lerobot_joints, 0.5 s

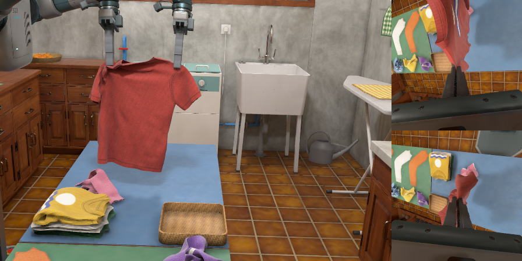R joints 121 23 -110 122 -72 88 90, 474 -140 1233, 6 -31 -95, -1 95 -31, 5. L joints 106 -2 -106 55 -54 73 -129, 702 -138 1233, -5 -31 -95, -1 95 -31, 3. Torso joints 869. Base. Camera 769 -1662 1476, 0 96 -30, 100 1 3
{"right_j1.pos": 121.3, "right_j2.pos": 22.9, "right_j3.pos": -110.4, "right_j4.pos": 122.3, "right_j5.pos": -71.9, "right_j6.pos": 87.8, "right_j7.pos": 90.0, "right_grip.pos": 4, "left_j1.pos": 105.9, "left_j2.pos": -1.6, "left_j3.pos": -106.3, "left_j4.pos": 55.1, "left_j5.pos": -54.3, "left_j6.pos": 73.2, "left_j7.pos": -128.8, "left_grip.pos": 2, "t1.pos": 869.3, "forward.pos": 0.0, "left.pos": 0.0, "turn_left.pos": 0.0}

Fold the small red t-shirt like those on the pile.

{"right_j1.pos": 113.5, "right_j2.pos": 11.9, "right_j3.pos": -112.4, "right_j4.pos": 118.0, "right_j5.pos": -77.1, "right_j6.pos": 83.2, "right_j7.pos": 97.8, "right_grip.pos": 5, "left_j1.pos": 102.6, "left_j2.pos": 7.7, "left_j3.pos": -110.5, "left_j4.pos": 66.9, "left_j5.pos": -57.3, "left_j6.pos": 65.3, "left_j7.pos": -129.3, "left_grip.pos": 0, "t1.pos": 869.8, "forward.pos": 0.0, "left.pos": 0.0, "turn_left.pos": 0.0}
